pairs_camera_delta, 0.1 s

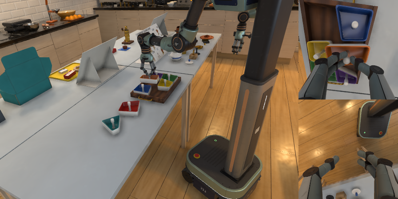R 637 -349 1447, 7 85 53, -72 41 -56, 44, tips 0 -31 145, 12 30 147, -12 30 146. L -5 -175 1359, 10 85 52, -92 -12 37, 6, tips 0 11 144, 12 -10 145, -12 -14 146. Base. Camera 686, -7 -85 -53

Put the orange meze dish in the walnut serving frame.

R: position x=+0 y=+0 z=+0 grip=+1 thumb thumb_x=+0 thumb_y=+0 thumb_z=+0 index index_x=+0 index_y=+0 index_z=+0 middle middle_x=+0 middle_y=+0 middle_z=+0 | L: position x=+0 y=+2 z=-1 rotation rx=-0.8 ry=+0.0 rz=+0.2 grip=-6 thumb thumb_x=+0 thumb_y=-12 thumb_z=-6 index index_x=+0 index_y=+6 index_z=-2 middle middle_x=+0 middle_y=+16 middle_z=-7 | base forward=+0 left=+0 turn_left=+0.0
